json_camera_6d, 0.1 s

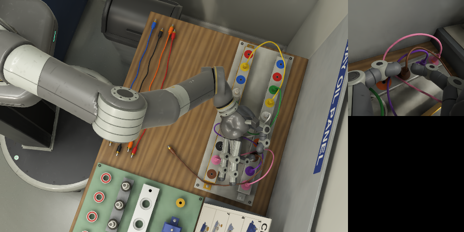R 253 121 1355, 52 78 34, -73 62 -31, 16, tips 0 -21 158, 30 124 157, 0 18 160, -30 124 157. Base. Camera 1408, 0 -23 -97
{"arm": {"position": [0.253, 0.121, 1.355], "rotation": [0.450, 0.089, -0.889, -0.726, 0.617, -0.306], "gripper": 0.016, "thumb": [0.000, -0.021, 0.158], "index": [0.030, 0.124, 0.157], "middle": [0.000, 0.018, 0.160], "ring": [-0.030, 0.124, 0.157]}, "base": [0.000, 0.000, 0.000]}

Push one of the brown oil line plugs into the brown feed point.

{"arm": {"position": [0.251, 0.117, 1.352], "rotation": [0.449, 0.092, -0.889, -0.726, 0.617, -0.303], "gripper": 0.017, "thumb": [0.000, -0.021, 0.158], "index": [0.030, 0.124, 0.157], "middle": [0.000, 0.018, 0.160], "ring": [-0.030, 0.132, 0.148]}, "base": [0.000, 0.000, 0.000]}
